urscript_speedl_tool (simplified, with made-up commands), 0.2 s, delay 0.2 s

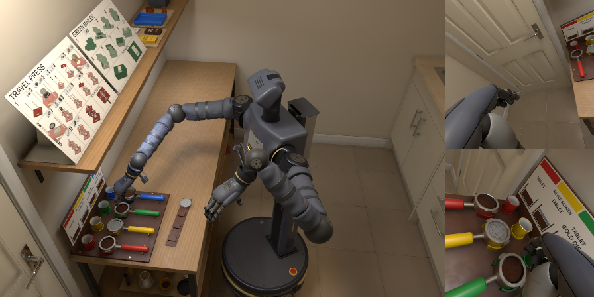R -475 1343 1150, -1 100 0, -84 -1 -55, 50, tips 15 2 124, 15 91 125, 6 44 74, -10 40 66, -22 39 60. L -4 957 784, 0 100 0, 92 0 40, 96, tips 15 12 123, 21 -106 124, 4 -106 125, -13 -107 122, -28 -104 102. Base. Camera 1440, -1 66 75, 100 1 0

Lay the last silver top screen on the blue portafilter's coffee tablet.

right: speedl(in_tool([0.091, -0.215, 0.000, 0.00, 0.00, 0.00]), a=5)
right: rq_move(162)
right: set_thumb([0.001, -0.014, 0.017])
right: set_index([0.001, 0.000, -0.016])
right: set_middle([0.005, 0.002, -0.003])
right: set_ring([0.000, 0.005, 0.000])
right: set_little([0.004, 0.000, 0.000])
left: speedl(in_tool([0.000, 0.000, 0.000, 0.00, 0.00, 0.00]), a=5)
left: rq_move(0)
left: set_thumb([0.000, 0.000, 0.000])
left: set_index([0.000, 0.000, 0.000])
left: set_middle([0.000, 0.000, 0.000])
left: set_ring([0.000, 0.000, 0.000])
left: set_little([0.000, 0.000, 0.000])
set_base([0.000, 0.000, 0.00])
